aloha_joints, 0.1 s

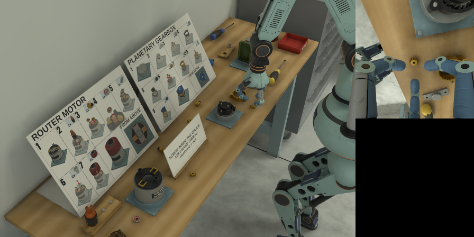R joints -22 20 137 -13 16 76, 282 124 35, 0 -1 -100, 75 -66 0, 38, tips 0 -27 133, 23 14 133, -23 14 133. Torso joints 256. Base. Camera -172 1388 1086, 40 -64 -66, -84 -54 0
[-0.381, 0.353, 2.383, -0.226, 0.275, 1.319, 0.27, 0.000, -0.027, 0.133, 0.023, 0.014, 0.133, -0.023, 0.014, 0.133, 0.256, 0.000, 0.000, 0.000]

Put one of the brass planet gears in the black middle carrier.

[-0.378, 0.386, 2.384, -0.255, 0.242, 1.337, 0.25, 0.000, -0.024, 0.132, 0.020, 0.012, 0.132, -0.021, 0.012, 0.132, 0.256, 0.000, 0.000, 0.000]
